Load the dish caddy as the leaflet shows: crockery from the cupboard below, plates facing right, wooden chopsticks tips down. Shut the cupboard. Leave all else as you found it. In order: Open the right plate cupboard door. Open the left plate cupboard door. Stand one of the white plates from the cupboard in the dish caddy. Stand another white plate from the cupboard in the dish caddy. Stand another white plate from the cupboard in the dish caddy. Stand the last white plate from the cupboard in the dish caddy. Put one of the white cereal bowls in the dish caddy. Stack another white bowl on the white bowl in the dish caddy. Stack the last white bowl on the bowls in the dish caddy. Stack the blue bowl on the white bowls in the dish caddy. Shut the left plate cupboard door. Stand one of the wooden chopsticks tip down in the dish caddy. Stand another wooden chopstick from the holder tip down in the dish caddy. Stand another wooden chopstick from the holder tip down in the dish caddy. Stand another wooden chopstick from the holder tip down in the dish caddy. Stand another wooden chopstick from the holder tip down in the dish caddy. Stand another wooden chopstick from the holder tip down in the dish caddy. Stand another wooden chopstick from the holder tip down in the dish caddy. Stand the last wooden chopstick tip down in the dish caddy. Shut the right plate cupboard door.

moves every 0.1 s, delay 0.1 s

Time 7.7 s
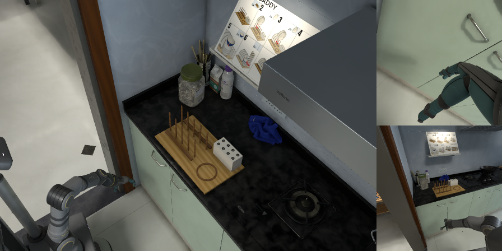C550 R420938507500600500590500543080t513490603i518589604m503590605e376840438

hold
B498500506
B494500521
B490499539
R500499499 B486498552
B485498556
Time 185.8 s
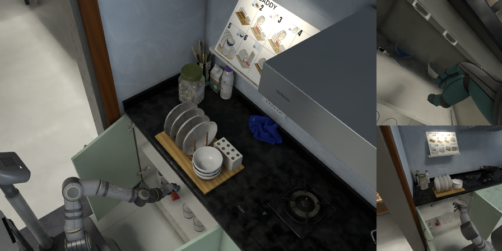C550 R485925494532590530582458539024t513521604i518558605m503558606e378866463

R498549548498497494500
R501548549500495493500
R503543548502494493500
R503530535502495494500
hold
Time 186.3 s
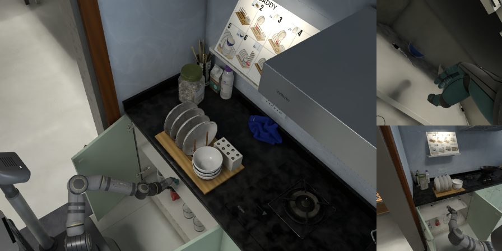C550 R484947517540588527576452544024t513521604i518558605m503558606e375889481

hold
hold
R500499500
hold
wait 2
B508500500
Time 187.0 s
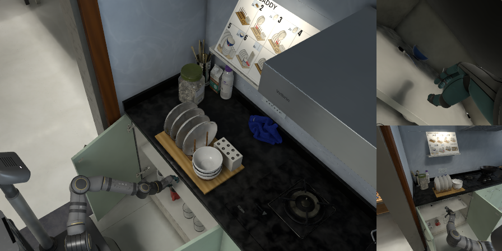C550 R484951522542586529573449546024t513521604i518558605m503558606e375895483

B521500500
B536500500
B549500501
B558500501
B562500501
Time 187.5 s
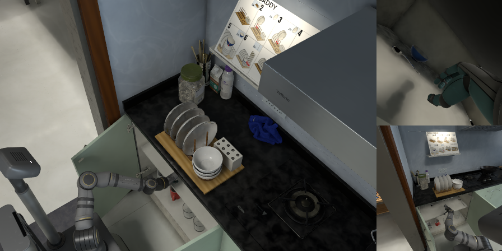C550 R494951529542586529573449546024t513521604i518558605m503558606e385895491

B561500500
B556500500
B547500501
B535500501
B520500500
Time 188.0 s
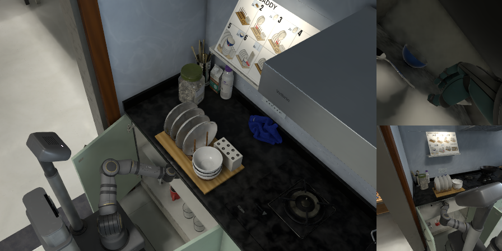C550 R518951548542586529573449546024t513521604i518558605m503558606e409895509

hold
hold
hold
hold
R505504520502496497500
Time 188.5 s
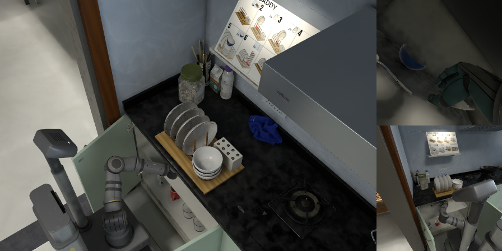C550 R522951550542586529573449546024t513521604i518558605m503558606e413895512

R510506540505493493500
R516503555506490491500
R519495559507489490500e523536507
R521486559506489491500e530530504
R519483555506489491500e531524501
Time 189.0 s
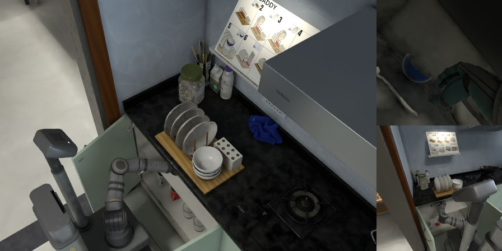C550 R525952563545582536565442549024t513521604i518558605m503558606e418905514

R513486539e524517500
Re514509500
R502496507502498499500
hold
hold
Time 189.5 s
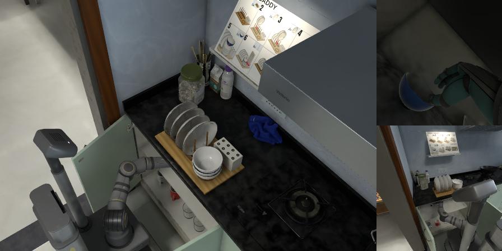C550 R531947581548575546554434552024t513521604i518558605m503558606e426911515

R501499499
R502506504
R503519512500500499500
R504530517
R504532514
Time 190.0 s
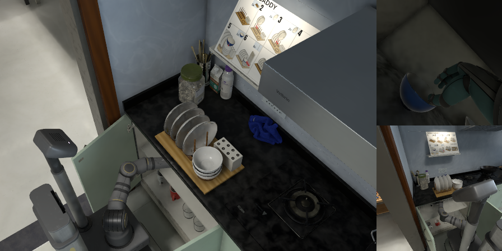C550 R532949583548574547553433552024t513521604i518558605m503558606e428913514

R505529509
R504525505501500500500
R504519502
R502511501
hold
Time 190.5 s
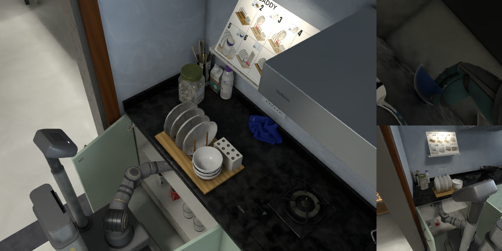C550 R533961587548574547553433552024t513521604i518558605m503558606e432923513

hold
Rt500504500i500496500m500494499
hold
Rm500495500
Rt500503500i500496500m500496500
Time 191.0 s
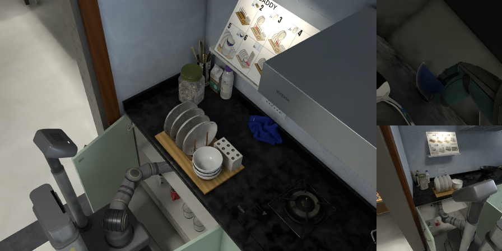C550 R533962587548574547553433552018t513524604i518555605m503554605e433924513

Rt500503500m500496500
Rt500503500i500496500m500495500
Rt500504500i500496500m500495500
Rt500499500i500496500m500495500
Ri500496500m500497500
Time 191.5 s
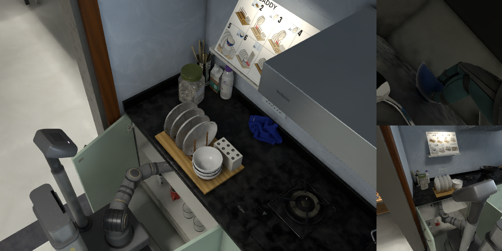C550 R533962587548574547553433552009t513527605i518550605m503547605e433924513

Rt500506499i499498499m500499499
Rt501516495i499493497m501497498
Rt502523491i499488494m501494496
R500493499t502522491i499487494m501493496
R499481499i499487494m500492496
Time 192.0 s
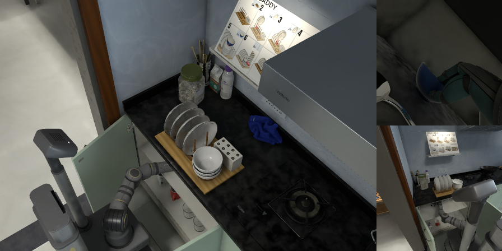C550 R534962587548574547553433552005t513529604i518548605m504546605e433924513

R497468498501500499500
R494461496502500498500t502521491e484479504
R491456493503500497500t502521491
R489454491504500496500
R490461492504500496500
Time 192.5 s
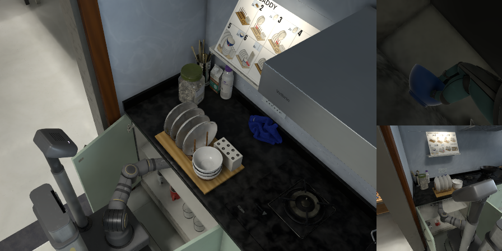C550 R532948586550572548552431550003t512530604i517546604m503545604e429917514

R493475495
hold
hold
hold
hold
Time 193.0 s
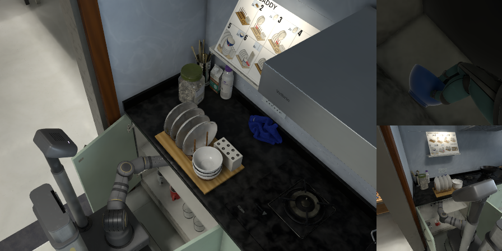C550 R529941584552569550550428548003t512530604i517546604m503545604e424912515

Ri499490496 B492501500
B479503500
B464505500
B452506500
B443507500
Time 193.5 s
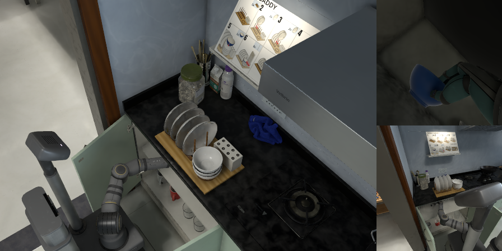C550 R523941580552570550550428549003t512530604i517547604m503545604e417912511

B439507500
B440507500
B445507500
B455506500
B468504500
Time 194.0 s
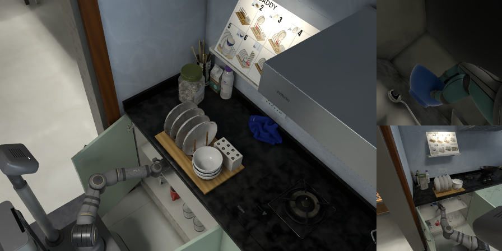C550 R495940564552569550550428548003t512530604i516547604m503545604e391912496

B483502500
hold
hold
hold
hold
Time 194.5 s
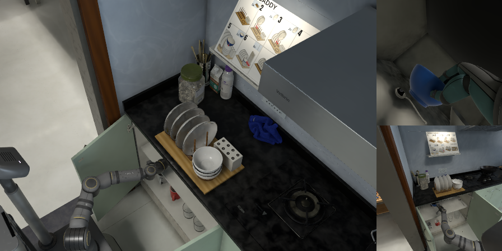C550 R489941561552569550550428548003t512530604i516547604m503545604e384912492

R498495478498498501500
R495491457495495503500
R490488440492493505500e487463496
R485488435491493507500e487460493
R481487434491493509500e488461491
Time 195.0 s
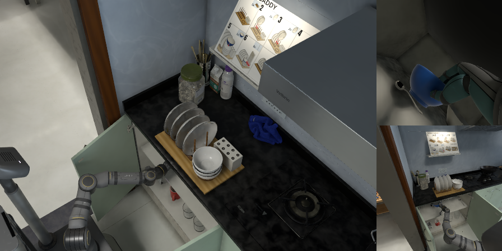C550 R487938548547574548549433555003t512530604i516547604m503545604e381905491

R480485434492493509500e491461489
R480480436493493510500e494461487
R481475438494493510500e497462485
R482469439495494510500e499463483
R484465441496494509500e501465482
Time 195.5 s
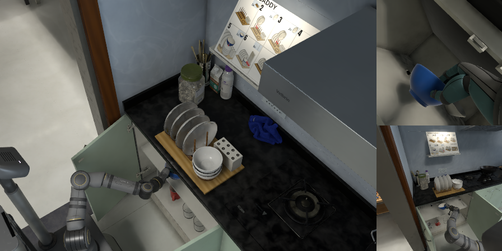C550 R479931521533584544551446567003t512530604i516547604m503545604e377890487

R484461443497494509500e503468481
R485458445497494509500
R486455446497494509500
R487453448496494509500
R488451449495495509500e510479482
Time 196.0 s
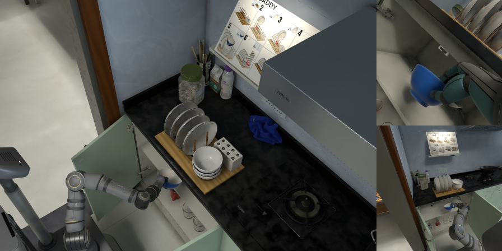C550 R473917500520589542551454573003t512530604i516547604m503545604e378876479

R489449451495496508500e511482483
R490447453496498508500
R491446455496499507500
R492443458497501505500
R494441461498503504500
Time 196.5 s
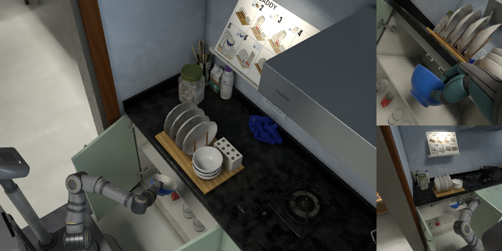C550 R467896480508593537552465578003t512530604i516547604m503544604e381868472

R497438465500505502500
R501437469501506500500
R505436474503507497500
R510435479505507495500
R515434485506508492500
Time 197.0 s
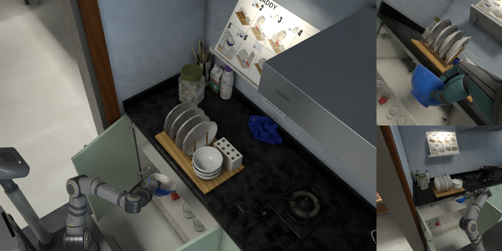C550 R467868465509593536558466574003t512530604i516547604m503544604e385862463

R519434491507509490500
R522436497508510489500
R524437502510510488500
R527439508510511486500
R531443513510512485500
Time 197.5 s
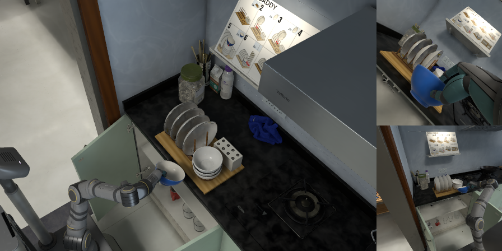C550 R476841463526587542561451562003t512530604i516547604m503544604e390857453

R537452520509515485500
R543462525507516486500
R546477528505516489500
R546490528503514491500
R542501526501512494500
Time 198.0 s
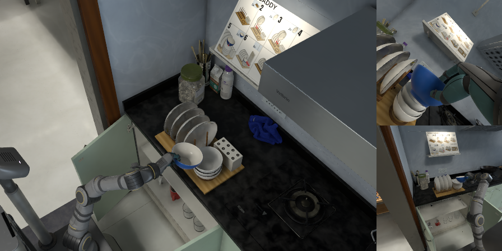C550 R492823472550576542562435544003t512530604i516547604m503544604e398858451

R536508524500509495500
R530512521499507497500
R526515519499505498500
R523516518499504500500t504521491i501490497
R521516516499503500500
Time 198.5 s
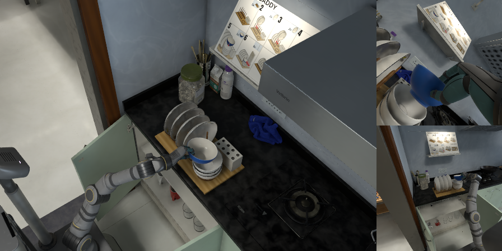C550 R506827481558574535564432537003t512530604i516547604m503544604e407864455

R514511511
hold
Ri499491496
hold
hold
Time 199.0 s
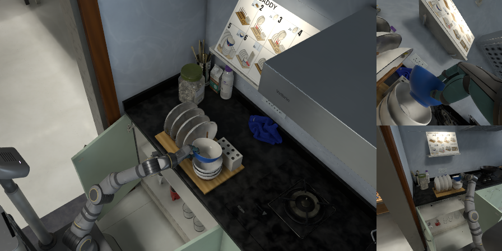C550 R511831485558574533565433536003t513530604i519547604m503545604e410866456

R503503500505501495500
R505508500510501491500
R506514500513501488500
R505518499513501489500e475503523
R504525498509501492500e479504519
